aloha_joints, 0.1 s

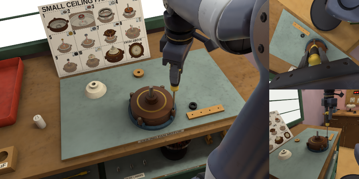R joints 21 6 99 0 74 -55, 364 -120 235, 0 -1 -100, -55 83 -1, 33. Torso joints 436. Base. Camera 22 190 674, 61 -31 -73, -53 -84 -8
[0.374, 0.106, 1.731, -0.004, 1.298, -0.957, 0.30, 0.436, 0.000, 0.000, 0.000]

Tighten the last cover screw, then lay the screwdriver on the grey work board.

[0.370, 0.104, 1.736, -0.002, 1.290, -0.447, 0.22, 0.436, 0.000, 0.000, 0.000]
